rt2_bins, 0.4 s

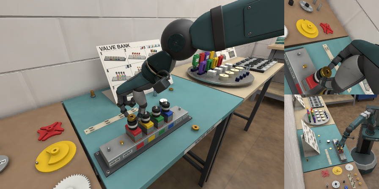R 567 -373 120, -1 -1 -100, 80 -60 0, 15, tips 17 26 124, 15 66 125, 7 45 70. Base. Camera 600 -55 360, -17 -86 -47, -98 21 -2

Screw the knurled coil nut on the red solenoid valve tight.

0 128 128 128 128 128 128 239 112 134 128 141 122 128 128 128 128 128 128 128
